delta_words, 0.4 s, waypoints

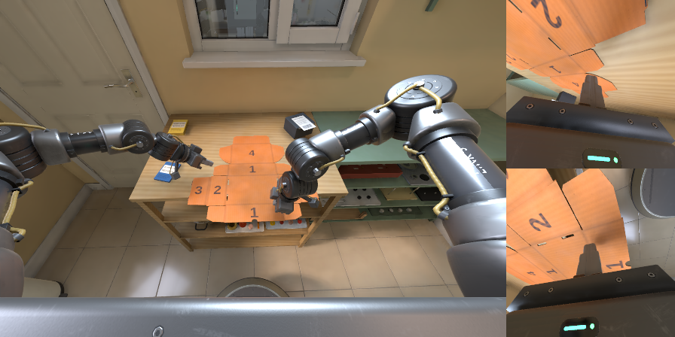R 88 566 308, -16 96 24, -14 22 -97, 0. L -183 536 479, 51 78 35, -71 16 68, 0. Base. Head 0 50. Camera 601, 0 77 64, 100 0 0

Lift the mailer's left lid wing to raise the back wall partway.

R left 22 down 8 near 39 tipnear 7 cw 10 tipleft 7 L left 32 down 2 away 87 tipnear 13 ccw 11 tipright 33 E500500
